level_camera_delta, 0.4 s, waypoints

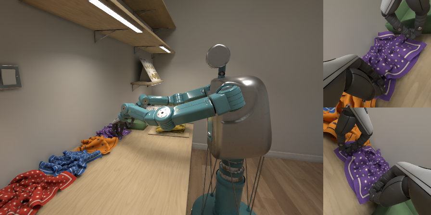R -233 396 1129, -2 100 0, -99 -2 -14, 0, tips 15 42 124, 22 51 126, 4 50 124. L -277 410 988, -2 100 1, 85 2 -53, 0, tips 15 -40 124, 21 -55 125, 4 -55 126. Base. Camera 1220, 0 22 98, 100 -1 0

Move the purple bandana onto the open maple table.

R497500499500504500541t501475501i500527501m500526501 L497498500500498500541t500525500i500476500m500480499 B500500500
